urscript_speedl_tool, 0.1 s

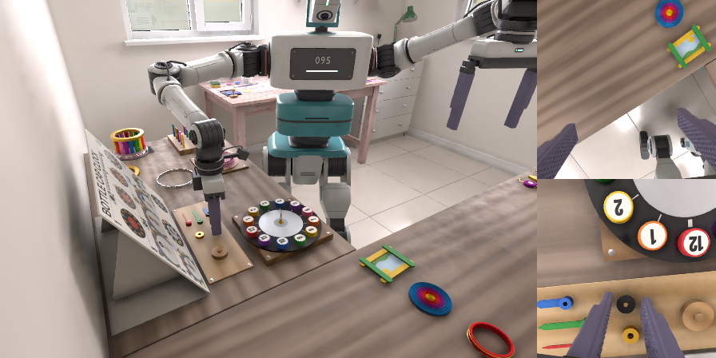R -138 512 657, 0 100 0, 28 0 -96, 36. L 476 221 655, 0 100 0, -100 0 -10, 128. Base. Camera 537, 0 49 87, 100 -1 0

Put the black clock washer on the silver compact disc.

speedl(in_tool([0.000, 0.000, 0.000, 0.00, 0.00, 0.00]), a=5) # right
rq_move(217) # right
speedl(in_tool([0.000, 0.000, 0.000, 0.00, 0.00, 0.00]), a=5) # left
rq_move(0) # left
set_base([0.000, 0.000, 0.00])
